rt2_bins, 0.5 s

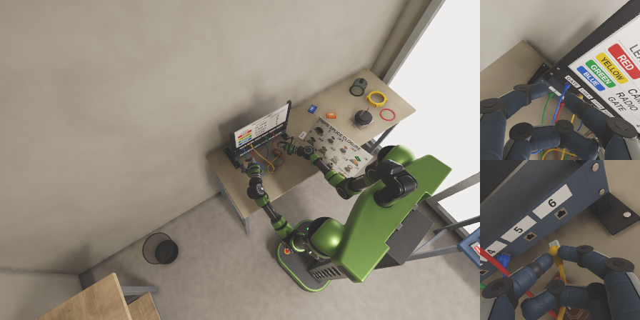R 682 -263 919, 80 -11 -59, -44 -79 -44, 0, tips 0 -16 147, 12 6 142, -12 -22 98. L 661 94 1151, 81 -21 -55, 14 -83 53, 0, tips 0 13 146, 12 -21 146, -12 22 97. Base. Camera 146 537 2552, 35 -27 -89, -68 -73 -5

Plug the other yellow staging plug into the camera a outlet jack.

0 143 138 129 124 136 161 255 128 128 128 128 128 128 128 128 128 128 128 128 128 128 128 255 128 128 128 128 128 128 128 128 128 128 128 128
